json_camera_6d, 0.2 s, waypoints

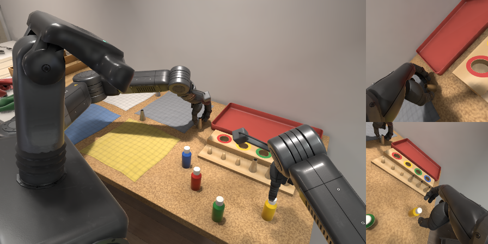R 223 154 606, -3 82 56, 54 -46 70, 49, tips 15 15 125, 24 79 125, 6 79 125, -10 40 66, -21 39 60. L 66 -6 984, -3 83 56, -70 38 -61, 30, tips 15 -24 124, 24 -69 125, 7 -69 125, -10 -40 66, -21 -39 59. Base. Camera 1380, 3 -83 -56
{"right": {"position": [0.223, 0.154, 0.606], "rotation": [-0.839, -0.328, 0.435, 0.544, -0.461, 0.701], "gripper": 0.049, "thumb": [0.015, 0.015, 0.125], "index": [0.024, 0.079, 0.125], "middle": [0.006, 0.079, 0.125], "ring": [-0.010, 0.040, 0.066], "little": [-0.021, 0.039, 0.060]}, "left": {"position": [0.066, -0.006, 0.984], "rotation": [0.715, 0.413, -0.565, -0.699, 0.382, -0.605], "gripper": 0.030, "thumb": [0.015, -0.024, 0.124], "index": [0.024, -0.069, 0.125], "middle": [0.007, -0.069, 0.125], "ring": [-0.010, -0.040, 0.066], "little": [-0.021, -0.039, 0.059]}, "base": [0.000, 0.000, 0.000]}

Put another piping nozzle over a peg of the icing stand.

{"right": {"position": [0.223, 0.154, 0.606], "rotation": [-0.839, -0.327, 0.435, 0.544, -0.461, 0.701], "gripper": 0.050, "thumb": [0.015, 0.014, 0.125], "index": [0.024, 0.079, 0.125], "middle": [0.006, 0.079, 0.125], "ring": [-0.010, 0.041, 0.066], "little": [-0.021, 0.039, 0.060]}, "left": {"position": [0.066, -0.006, 0.984], "rotation": [0.715, 0.413, -0.564, -0.699, 0.382, -0.605], "gripper": 0.021, "thumb": [0.015, -0.029, 0.124], "index": [0.024, -0.064, 0.125], "middle": [0.007, -0.064, 0.125], "ring": [-0.010, -0.040, 0.066], "little": [-0.021, -0.039, 0.059]}, "base": [0.000, 0.000, 0.000]}
